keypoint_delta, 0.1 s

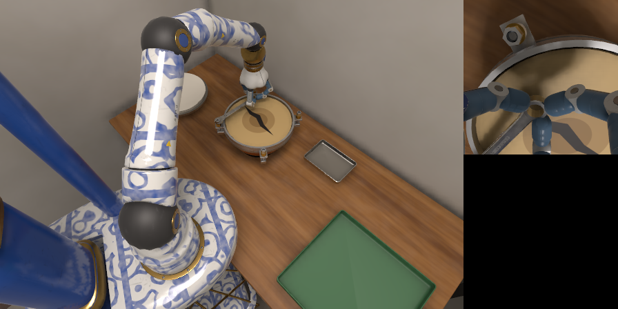R 28 737 714, 1 100 1, 65 0 -76, 14, tips 0 -19 132, 11 6 131, -11 7 131. Base. Camera 1642, -6 83 55, 100 7 0

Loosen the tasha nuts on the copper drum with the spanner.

R496499506508501488491501511t500518487i490489490m507484490
